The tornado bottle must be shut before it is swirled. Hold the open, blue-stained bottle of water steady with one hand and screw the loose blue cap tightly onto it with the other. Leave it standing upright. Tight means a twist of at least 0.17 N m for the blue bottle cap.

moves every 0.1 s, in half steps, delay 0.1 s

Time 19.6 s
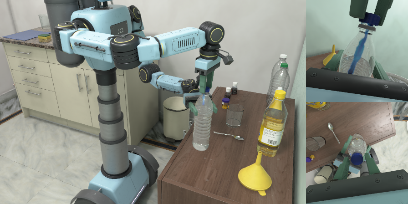C528 R548608477500600500446500416039e477563458 L549628470519500402402500481069e492633582

R500500500500478500500
hold
hold
R500500500500502500495
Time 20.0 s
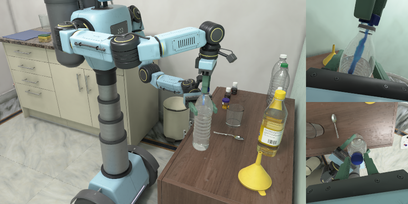C528 R548608477500600500465500406037e477563458 L549628470519500402402500481069e492633582

hold
R500500500500500500495
hold
R500500500500502500495
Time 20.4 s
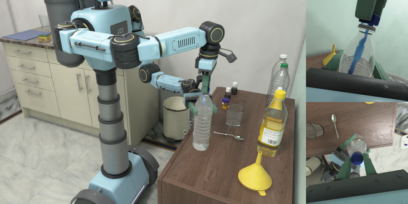C528 R548608477500600500464500407031e477563458 L549628470519500402402500481069e492633582

R500500500500514500500
R500500500500532500500
R500500500500558500500
R500500500500582500500
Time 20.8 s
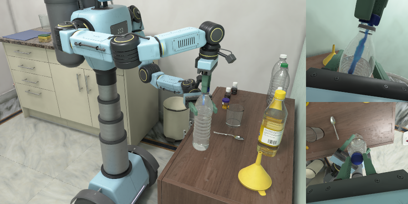C528 R548608477500600500454500411031e477563458 L549628470519500402402500481069e492633582

R500500500498594501500
R500500500498598501500
R500500500498600501500
R500500500498602501500
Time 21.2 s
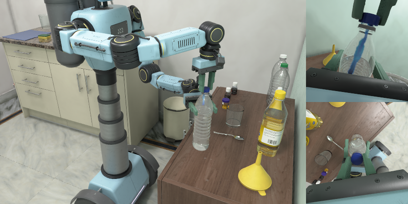C528 R548608477500600500408500460031e477564458 L549628470519500402402500481069e492633582

R500500500498602501500
R500500500498602501500
R500500500498600501500
R500500500500600503500e504508505
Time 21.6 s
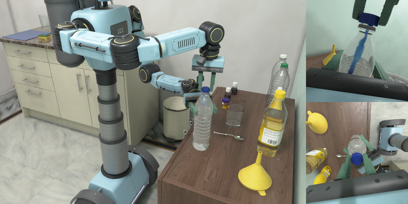C528 R548608477500600500406500535031e477564458 L549628470519500402402500481069e492632582

R500500500501602502500
R500500500498602501500
R500500500498602501500
R501500502500602500500
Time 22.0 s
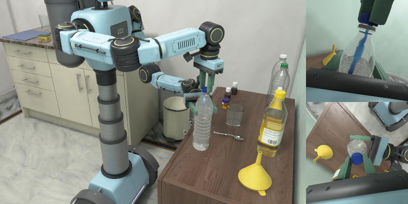C528 R548609477500600500456500590031e477565458 L549628470519500402402500481069e492633582

R500502500500604500500
R500502500500602503500
R500500500500602503500
R501500502500602500500
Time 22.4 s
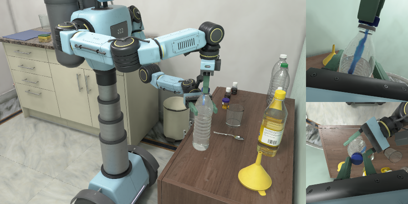C528 R548609477500600500531500595031e477566458 L549628470519500402402500481070e492633582

R500500500500602500500
R500500500498602501500
R500500500498604501500
R500500500500600500500
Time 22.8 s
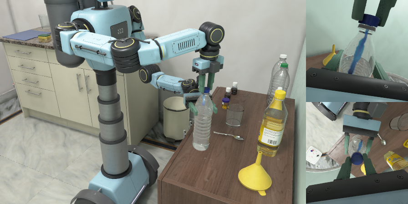C528 R548609477500600500589500547031e477567459 L549628470518500402402500482069e492633582

R500500500500594500500
R502500499498582501500
R502500499498552501500
R500500500500520500500
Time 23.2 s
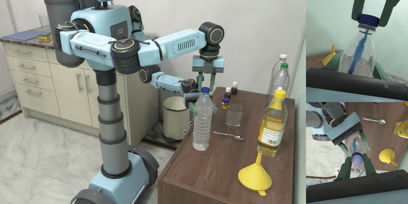C528 R548609477500600500598500480031e477567459 L549628470518500402402500482069e492633582

hold
hold
R501500502500522500500e503508503
R501500502500542500505
